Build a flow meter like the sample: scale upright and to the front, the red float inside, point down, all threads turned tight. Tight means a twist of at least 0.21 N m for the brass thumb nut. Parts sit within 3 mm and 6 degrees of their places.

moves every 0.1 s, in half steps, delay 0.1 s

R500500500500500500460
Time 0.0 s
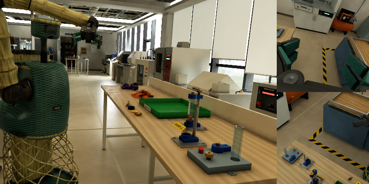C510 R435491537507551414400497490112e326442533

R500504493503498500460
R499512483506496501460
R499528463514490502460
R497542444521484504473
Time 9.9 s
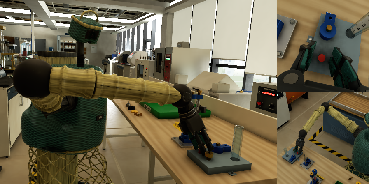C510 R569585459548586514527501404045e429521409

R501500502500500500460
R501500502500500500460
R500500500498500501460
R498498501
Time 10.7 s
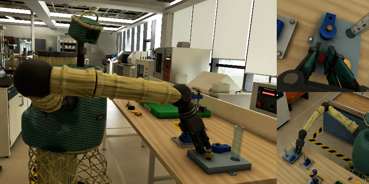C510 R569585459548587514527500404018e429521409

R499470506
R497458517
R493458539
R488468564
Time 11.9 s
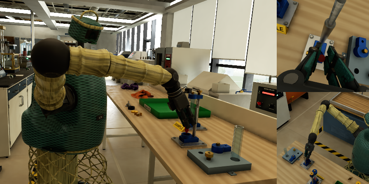C510 R562574497548587515528501404018e437506418

R502512506e508504502
Re502502499
R500500500
hold
hold
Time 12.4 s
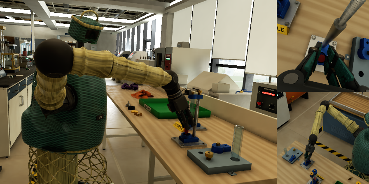C510 R562576499548587515528501404018e439506419

hold
hold
R502498499
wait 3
R499502503
R501504502
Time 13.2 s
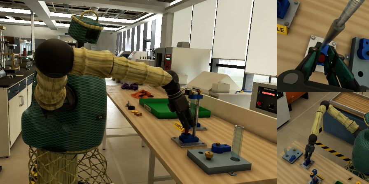C510 R562576498548586515528501404018e439507419

R501506502
R500508500
R500510500
R500510500
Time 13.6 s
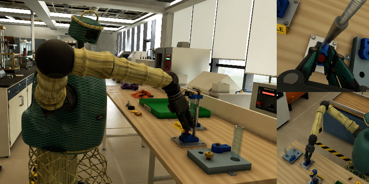C510 R562577499548587515528501404018e440507419

R500508500
R500506500
hold
hold
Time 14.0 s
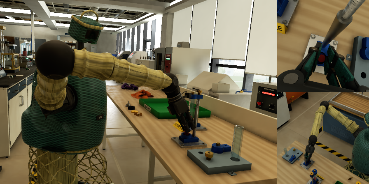C510 R562579498548586515528501404018e440508419

hold
R499500503500500500516
hold
hold
hold
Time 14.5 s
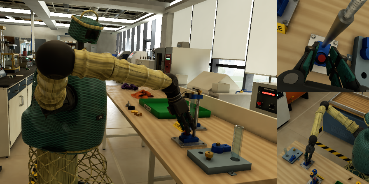C510 R562579499548586515528501404034e440508419

hold
hold
R500498500
R493492497
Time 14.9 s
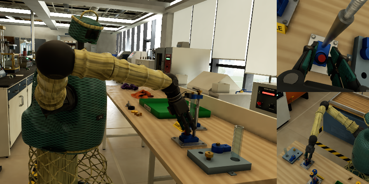C510 R562579499548586515528501404034e440508419

R485482496
R476470490500502500500
R473460482498506501526
R481460469499514503500
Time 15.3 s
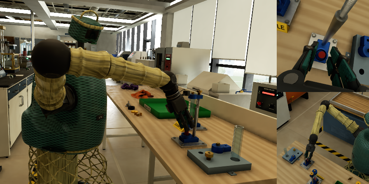C510 R559575497548586515527501404034e436506418

R495462455501522504500
R514470442500530507500
R525472437501534509500
R535474437501536509500
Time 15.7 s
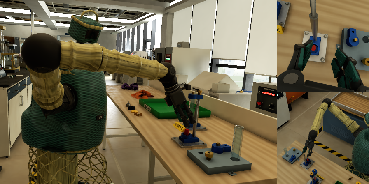C510 R558568488547588508512502401060e431502418

R542472437500538507500
R546472439500538507500e531480524
R547474441498538508500e537482526
R548474440498536508500
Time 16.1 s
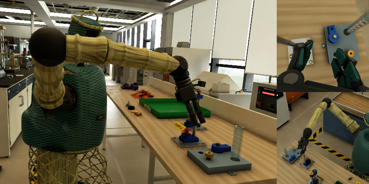C510 R566562474542591497485503401060e435498422

R551472440500536507500
R557470441499534506500
R564472441499532506500
R567480446499528506500
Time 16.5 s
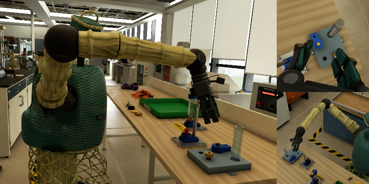C510 R578556461534593487459502409060e445495428

R565488453498522504500
R548498467498514501500
R527504483
R510504493499502498500
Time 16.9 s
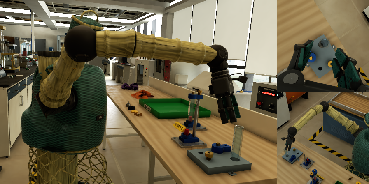C510 R590553451528594482444501417060e457495435

hold
hold
hold
R503510498
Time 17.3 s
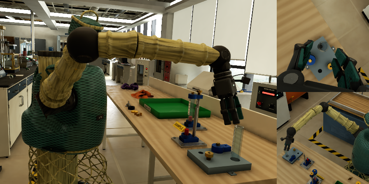C510 R592554450529594481444501417060e458495435

R509520496
R515536494
R519546492
R518548490
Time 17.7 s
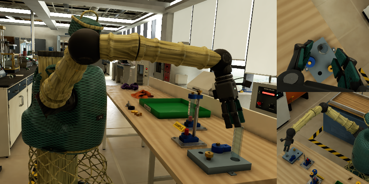C510 R594558449529594481444501417060e459497435

R513540491
R508528494500500500500
R505516497
R503508501
